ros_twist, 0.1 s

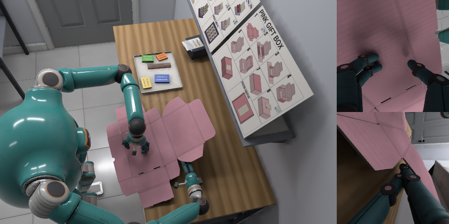R 588 -111 869, -2 94 -34, 0 34 94, 0, tips 0 22 143, 12 22 158, -12 21 157. L 376 14 847, -5 2 -100, -94 34 6, 54, tips 0 39 145, 12 -36 145, -12 -30 145. Base. Camera 334 -531 2120, 16 49 -86, 98 -21 7

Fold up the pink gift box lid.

right_twist: {linear: {x: -0.061, y: 0.002, z: 0.055}, angular: {x: -0.05, y: -0.01, z: 0.29}}
right_gripper: {position: 0.000}
right_thumb: {thumb_x: 0.000, thumb_y: 0.000, thumb_z: 0.000}
right_index: {index_x: 0.000, index_y: 0.000, index_z: 0.000}
right_middle: {middle_x: 0.000, middle_y: 0.000, middle_z: 0.000}
left_twist: {linear: {x: 0.056, y: 0.042, z: 0.001}, angular: {x: -0.04, y: -0.07, z: -1.75}}
left_gripper: {position: 0.061}
left_thumb: {thumb_x: 0.000, thumb_y: 0.000, thumb_z: 0.000}
left_index: {index_x: 0.000, index_y: 0.000, index_z: 0.000}
left_middle: {middle_x: 0.000, middle_y: -0.015, middle_z: -0.001}
cmd_vel: {linear: {x: 0.000, y: 0.000}, angular: {z: 0.00}}
